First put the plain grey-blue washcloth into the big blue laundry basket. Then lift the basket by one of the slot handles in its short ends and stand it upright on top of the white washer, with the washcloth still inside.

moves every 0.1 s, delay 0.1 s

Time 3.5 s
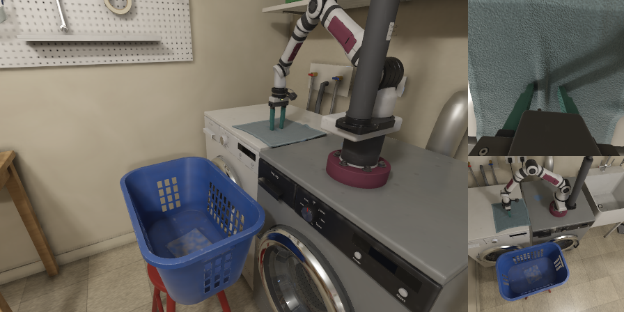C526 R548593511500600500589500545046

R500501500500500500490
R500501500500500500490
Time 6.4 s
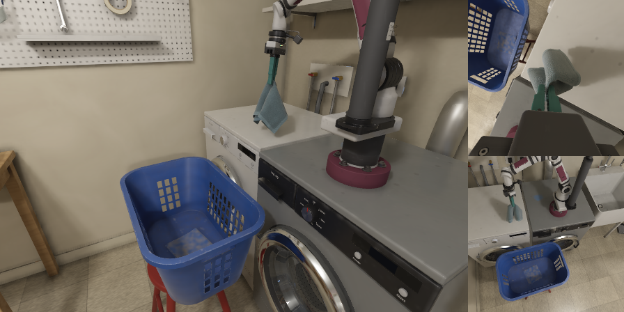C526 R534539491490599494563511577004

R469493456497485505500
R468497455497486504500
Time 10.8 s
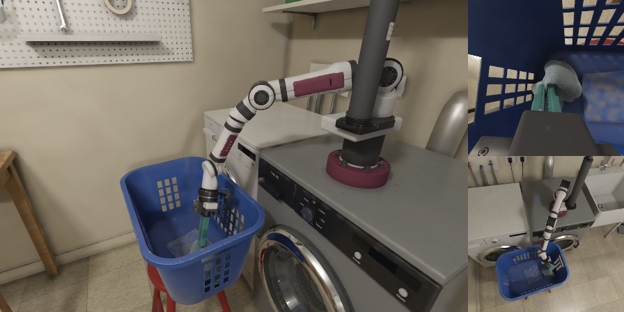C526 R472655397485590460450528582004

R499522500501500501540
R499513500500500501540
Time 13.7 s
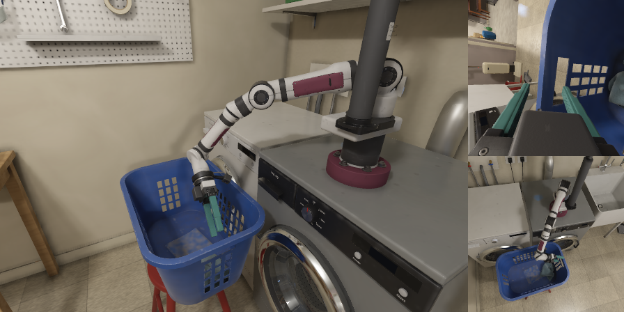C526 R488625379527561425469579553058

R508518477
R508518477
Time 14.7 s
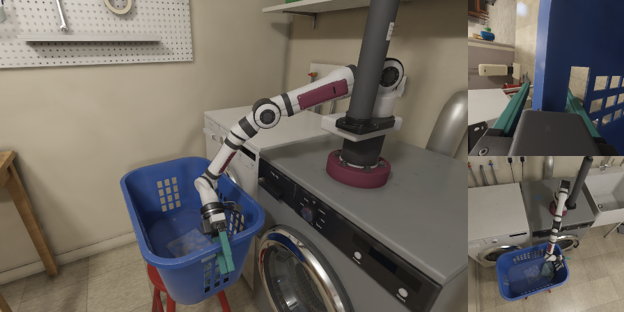C526 R494640361527561425470579553058

R500500500500500500460
R500500500500500500460
R500500500500500500460
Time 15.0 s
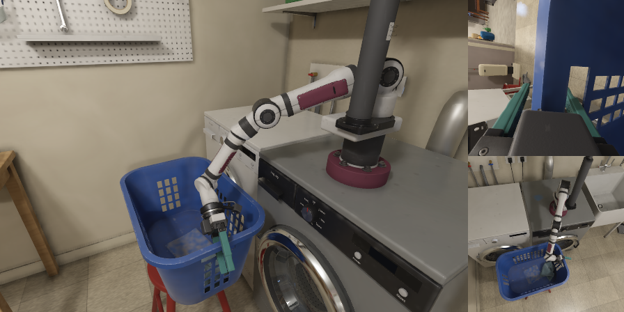C526 R494640361527561425470579553058

R499500500500500500460
R499500500500500500490
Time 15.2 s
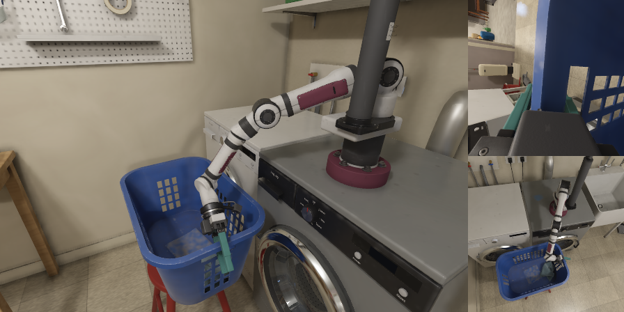C526 R494640361527561425470579553038

R500499501500500500490
R500499501500500500490
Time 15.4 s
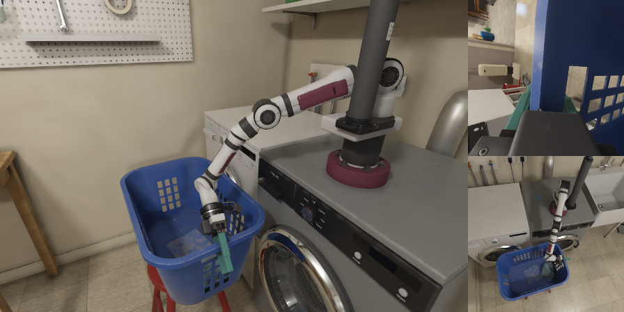C526 R494641361527561425470579553038

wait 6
R498499503503500502500
R495499506506499503500
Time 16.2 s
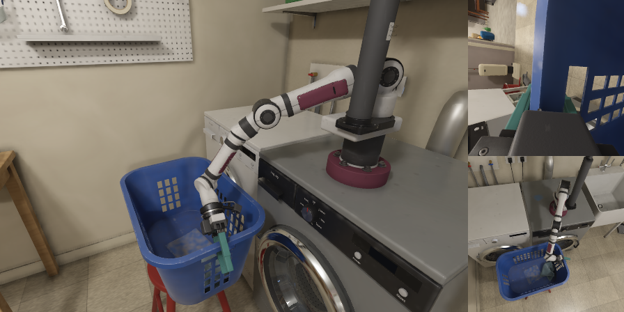C526 R494641361527561425470579553038

R492500509510499506500
R490500510513498507500
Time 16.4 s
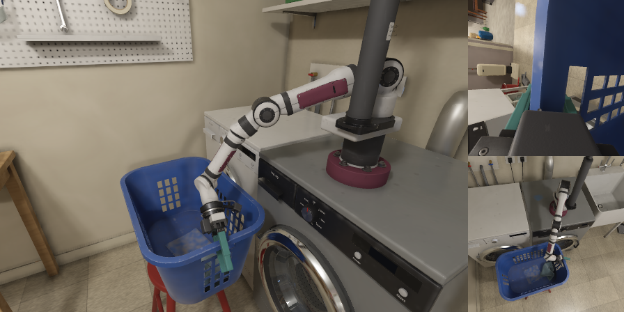C526 R494640362526563427468577555038

R489500512515497509500
R487500514517497511500
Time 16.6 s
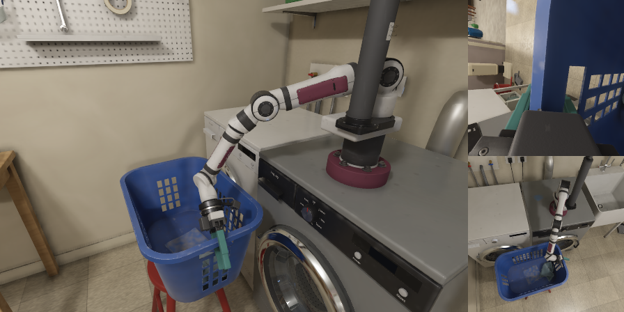C526 R492640364524570432465571561038

R485499516517496512500
R486499517516495512500
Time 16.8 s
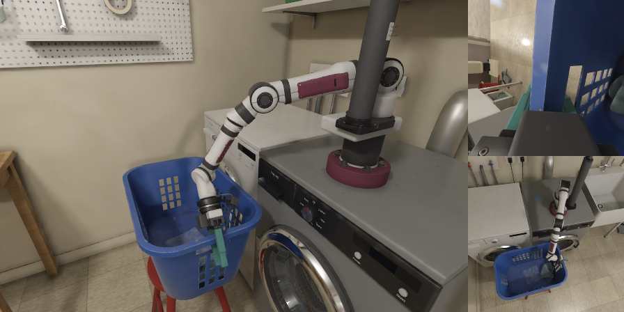C526 R489641367520579442460561569037

R485500518516495512500
R485500519516495512490
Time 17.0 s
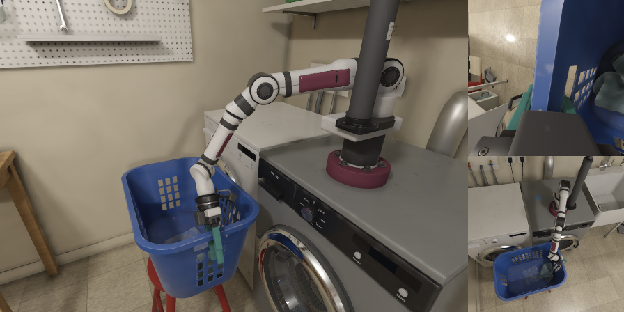C526 R487640371516587453454549574035

R485498520516494511490
R484495522516494511490
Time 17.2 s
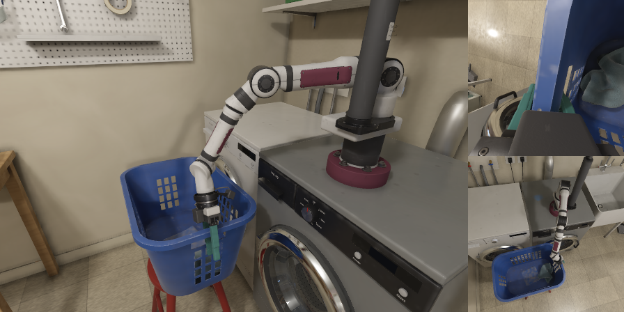C526 R484641375510593464449536578033

R482489526516493512490
R480480529515492512490
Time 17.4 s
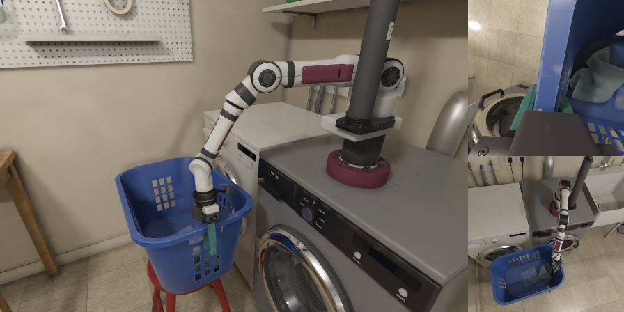C526 R481640380505597476445523581028

R481468531513492511490
R484456533512494510490
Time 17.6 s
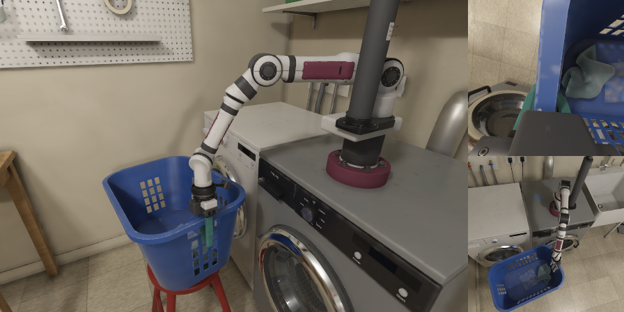C526 R477636386500599484440513579025

R489450530509495508490
R492449527506496506500
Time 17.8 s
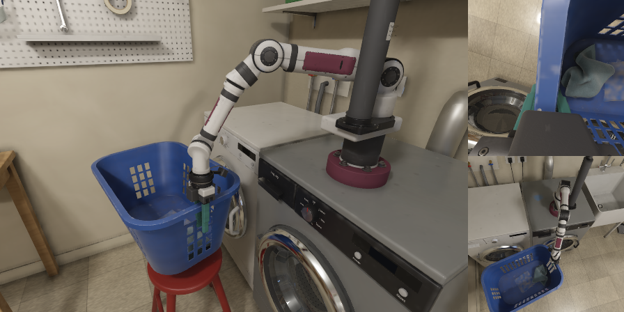C526 R474627392496599490436505577024

R496449525506498505500
R501448527511492505500
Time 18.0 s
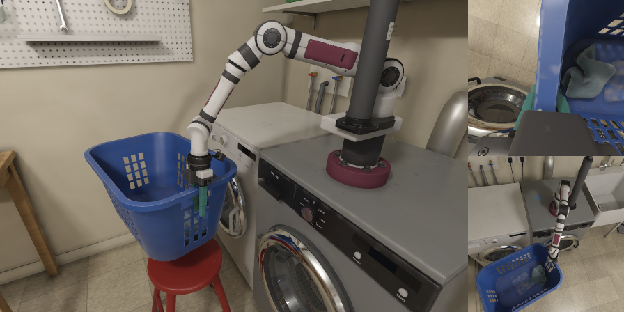C526 R472616397495599486438508578024

R498446523
R501446522507499505500
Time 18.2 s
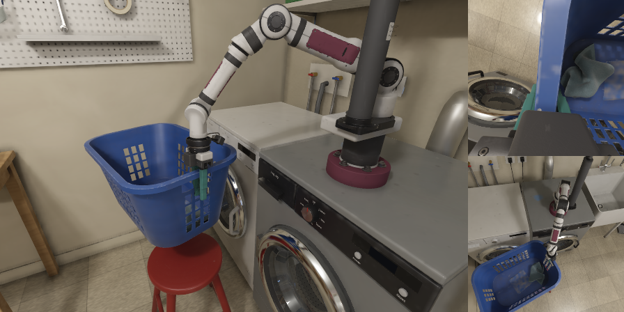C526 R473605402496599489433506574024

R504446521
R503447520506500507500
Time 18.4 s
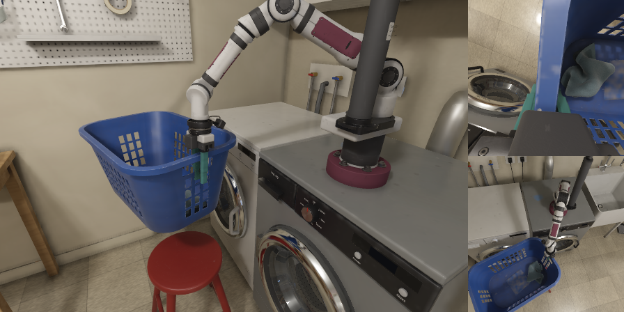C526 R474593406497599490432506573024

R505445523
R508445523
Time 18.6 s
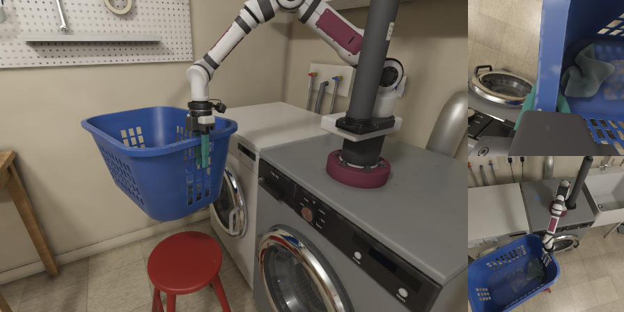C526 R476582409497599486432508573024

R510447519
R512449521
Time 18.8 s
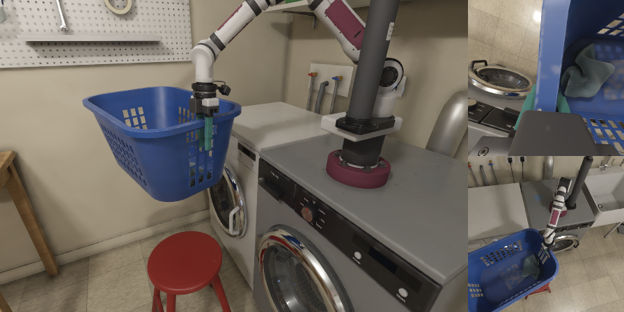C526 R478571414495600492433503574024

R514450528510502506500
R516451529
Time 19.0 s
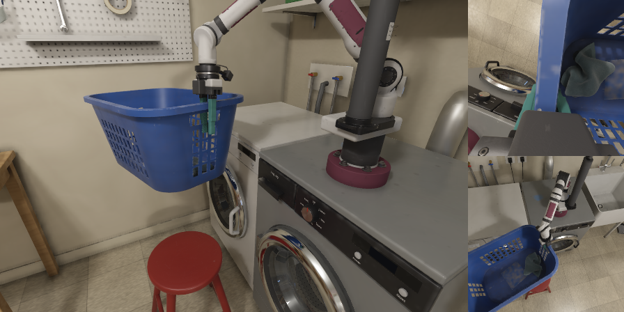C526 R481560416498599484432511572024

R520454527506501507500
R524458528504501505500
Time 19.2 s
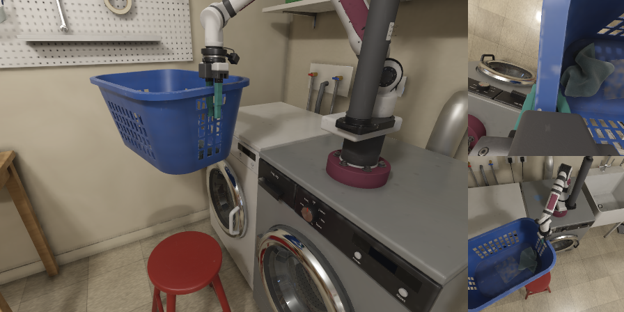C526 R485550423495599491433504574024

R527462533508505505500
R530465537512507506500
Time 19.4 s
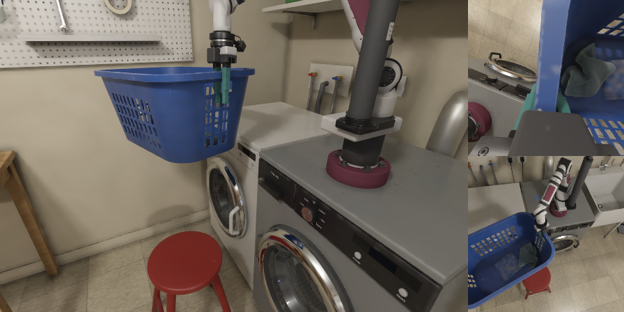C526 R491541427497599484431509572024

R534470536509505506500
R537476535506502505500
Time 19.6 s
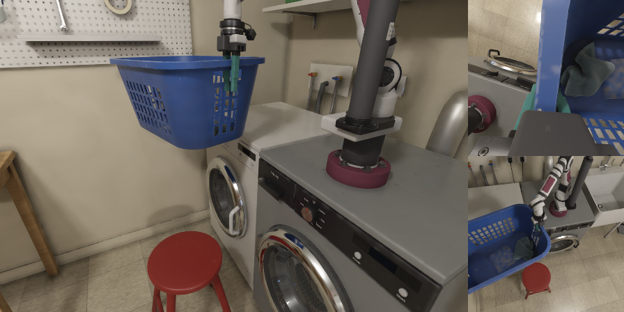C526 R498534435495599490437505577024

R539483537507504504500
R540488539511508503500
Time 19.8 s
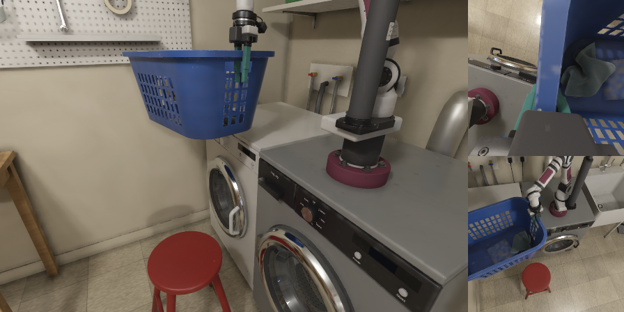C526 R506529441494599486437508577024

R541491538510508503500
R542494537508505503500
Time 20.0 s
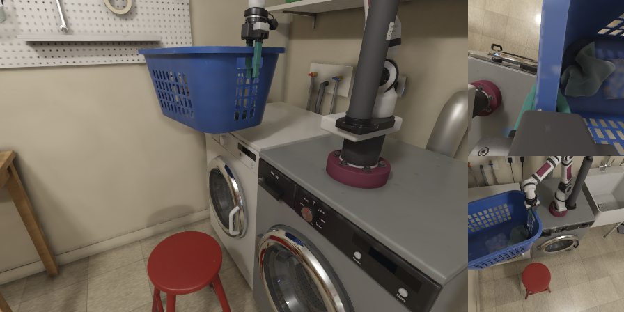C526 R516527449494599488442507581024

R543497537508504503500
R543499538510507502500
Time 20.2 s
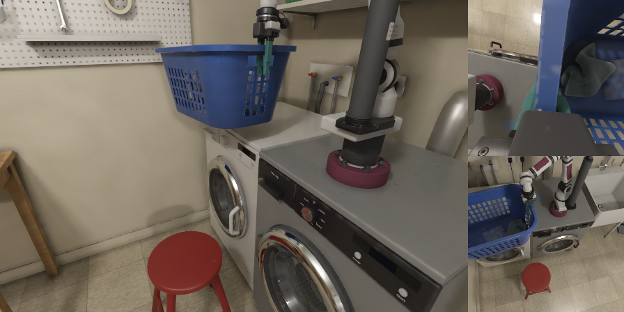C526 R525527456494599486445508583024

R543499538511508502500
R543500537509506502500
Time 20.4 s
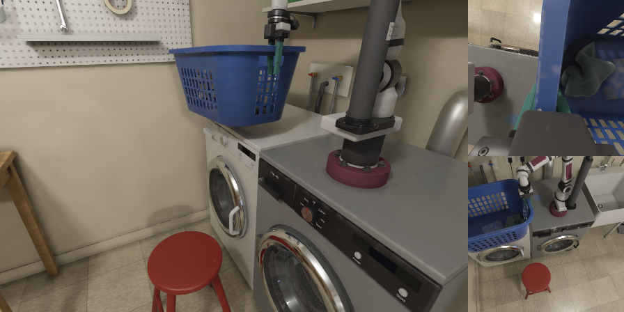C526 R534527464494599487449508586024

R541500534509504502500
R537501531509505502500
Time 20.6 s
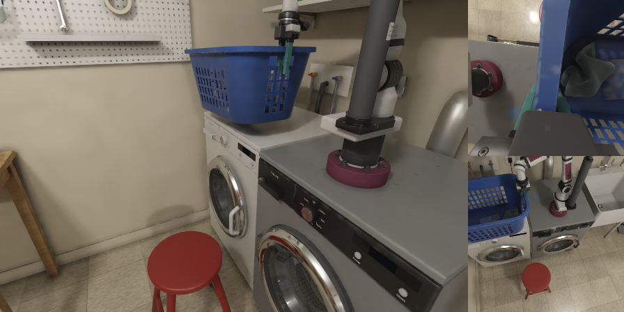C526 R544528471493599487453508588024

R530501528510505502500
R523503522509503502500
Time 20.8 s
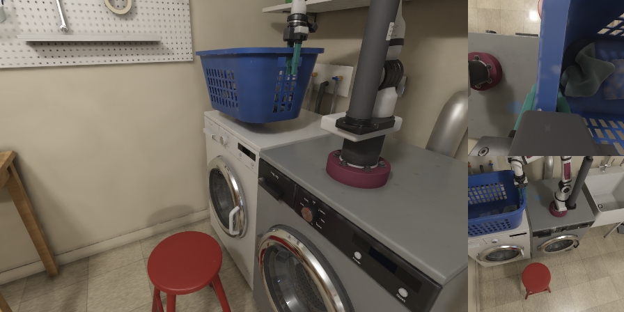C526 R552529477493599487457509590024

R513506514
R504507508
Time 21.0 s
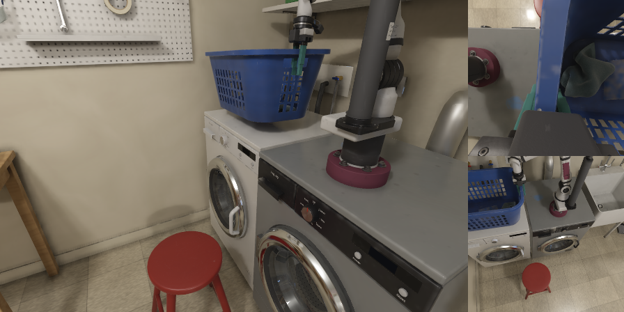C526 R557531481493599488461509591024

R500503505509499503500
hold
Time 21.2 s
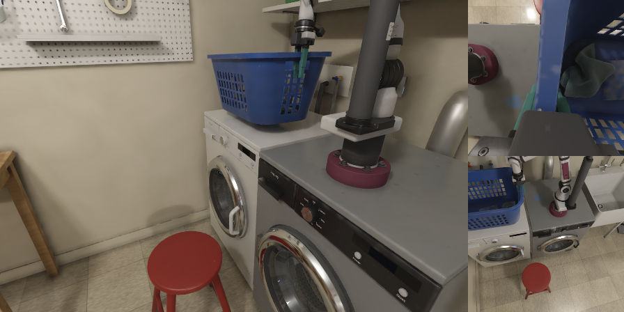C526 R559533482494599488460509591024

hold
R499495503511500505500
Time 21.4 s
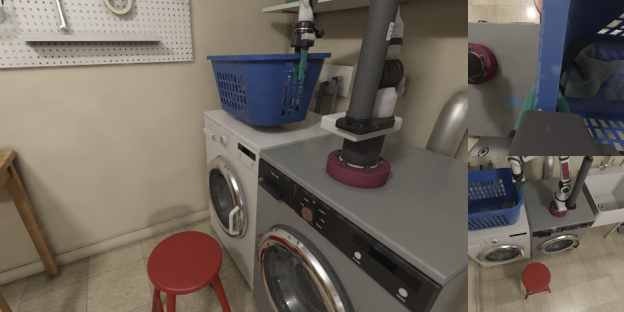C526 R559534482494599488460509591024

R499496503512500505500
hold
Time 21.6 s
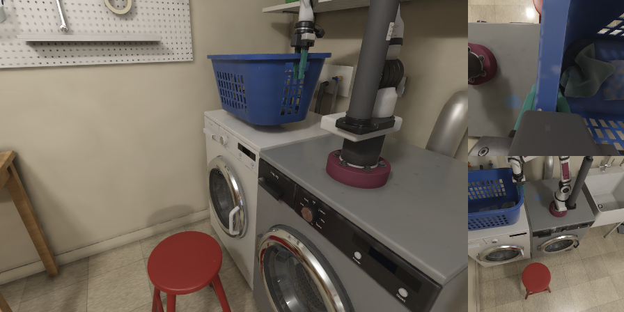C526 R559534482493599490460507591024

hold
R499496503507499504500
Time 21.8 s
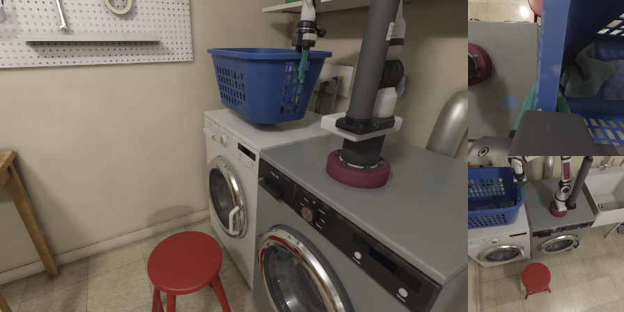C526 R559534483492599494460503592024

R499496504512499506500
R499496504
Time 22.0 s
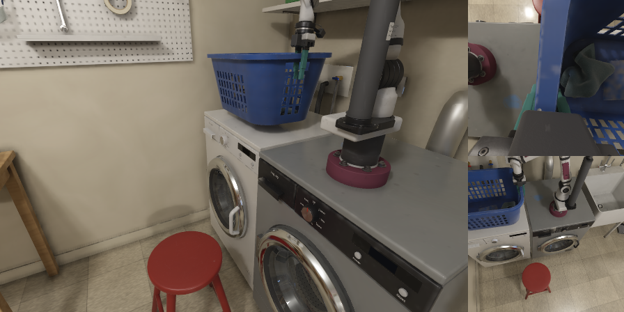C526 R559534482493599490460507591024

R500501500508501502500
R501507497503499501500
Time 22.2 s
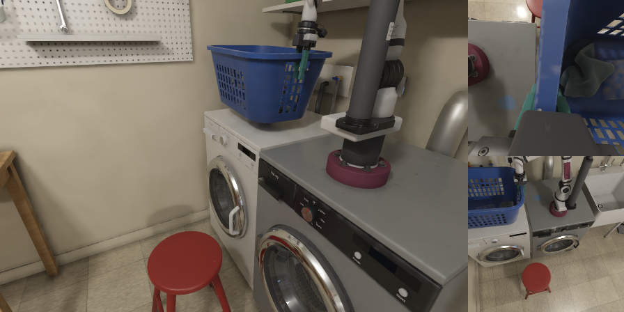C526 R559534483490599497460499592024

R502512497505498503500
R501514499509499504500
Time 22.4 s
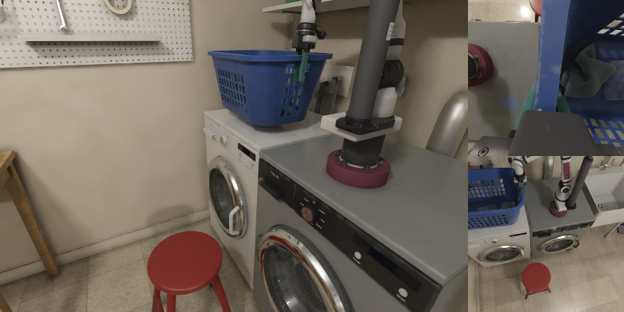C526 R559536481493599491460506591024

R502512499
R502511498506501502500
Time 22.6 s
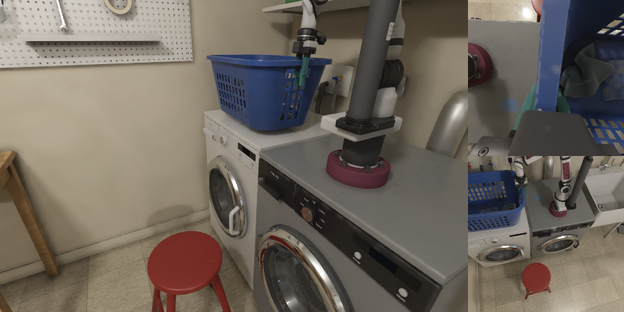C526 R559540481491599493459503591024

R500510500
R499509502
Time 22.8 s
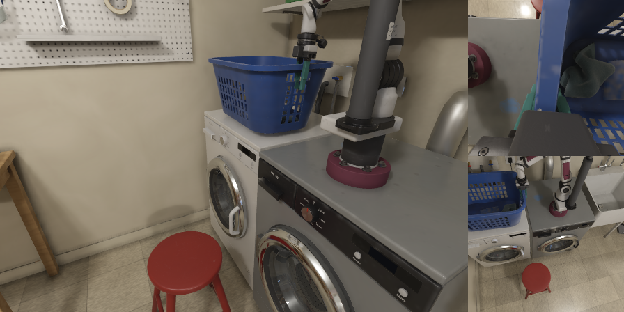C526 R560544479493599491460505592024

R499505502
R499502502506499502500
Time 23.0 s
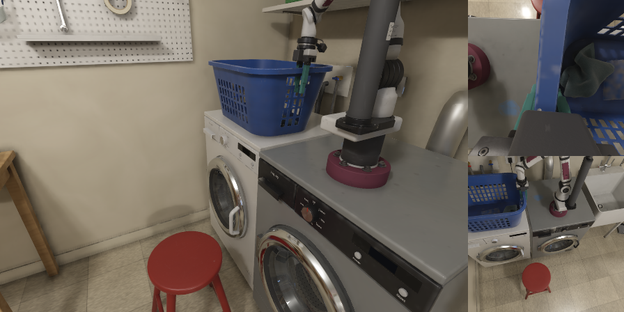C526 R560547479492599493460503592024

R499500503
hold
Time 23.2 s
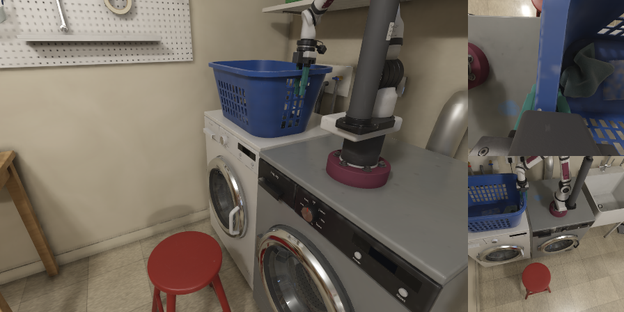C526 R560548479493599493460504591024

hold
hold
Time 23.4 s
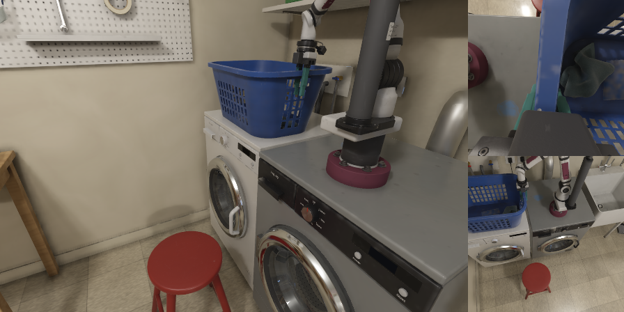C526 R560548479492599493459504591024

hold
R499497503
R498497504
R498496504
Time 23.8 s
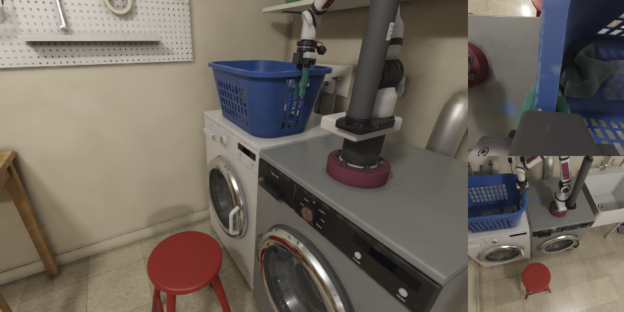C526 R560548479492599493459504591024

hold
hold
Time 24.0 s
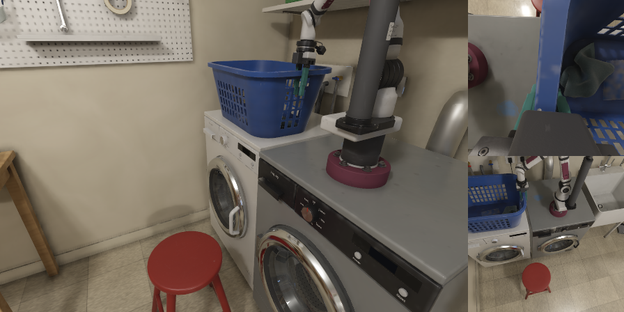C526 R560548480492599493459504591024

R499497503
hold
R500496501504501502500
R501496499501501501500
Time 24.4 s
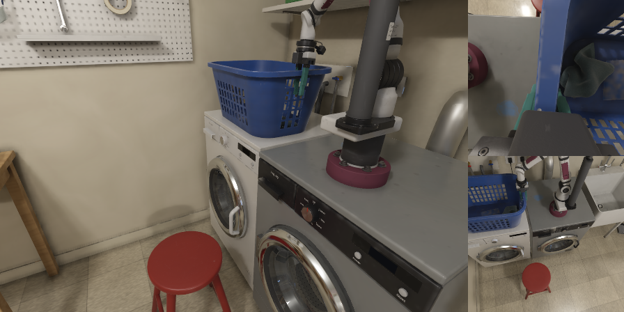C526 R560548480492599492459504591024

R502496496496500498500
R502496493490500496500
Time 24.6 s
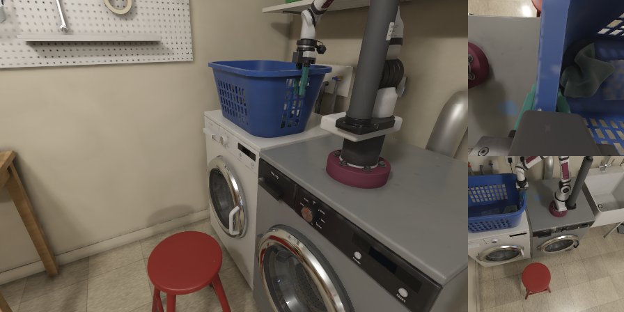C526 R560547480493599492459505591024

R504498490484500493500
R505499487478500491500
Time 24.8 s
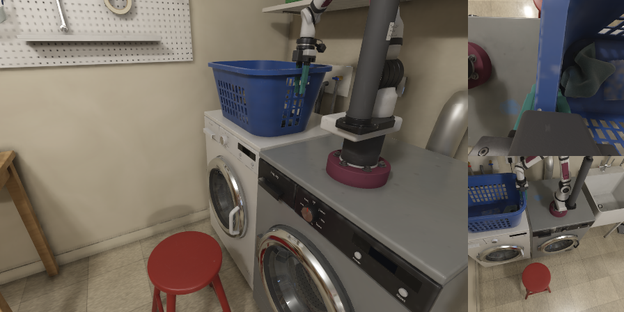C526 R560546479493599490460507591024

R505499488476500490490
R504497489478500491490
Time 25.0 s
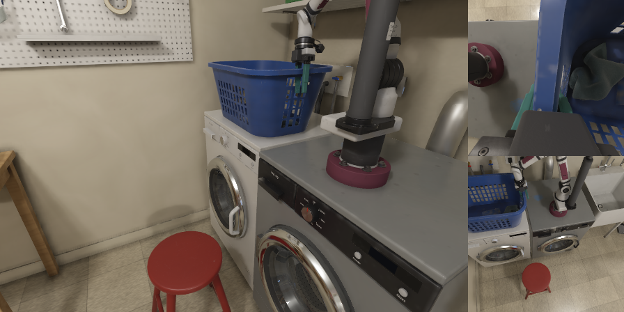C526 R562546476499597476460522589029

R504496490478500491490
R504496490478500491490
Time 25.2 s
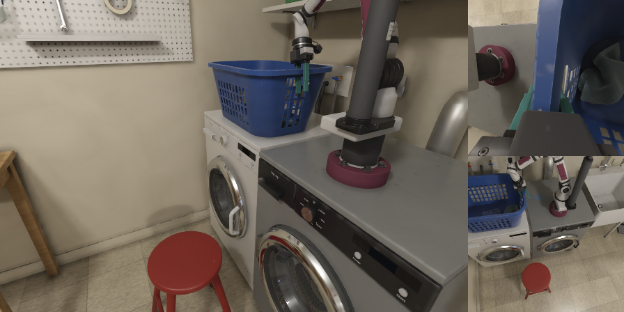C526 R562545474504594465462534586032

R504496490479500491490
R503496491480500491490
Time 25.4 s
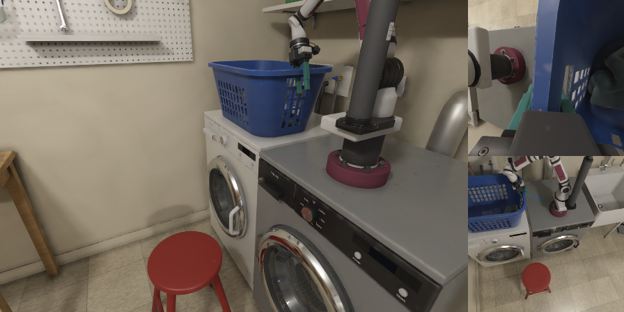C526 R563544473509588454464546581034

R502496493483500492490
R502497494486500494522
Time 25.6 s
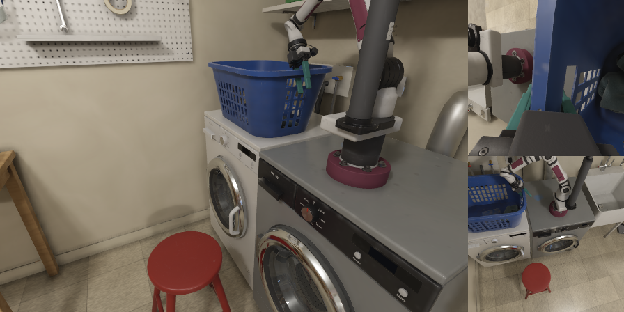C526 R564543471513583445466556576036

R502500495484500493500
R501501496
